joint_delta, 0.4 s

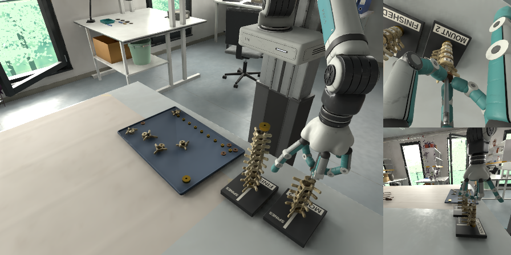R joints -51 56 67 0 57 -18, 487 528 178, 0 0 -100, 36 93 -1, 13, tips 0 -14 132, 97 -31 142, 9 12 132, -9 12 132, -90 -29 145. Torso joints 887. Base. Camera 974 721 626, -45 -68 -59, -83 56 -2

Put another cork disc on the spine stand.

R500514501500483500501t500499500i501500500m500501500r500501500l500500500 B500500500
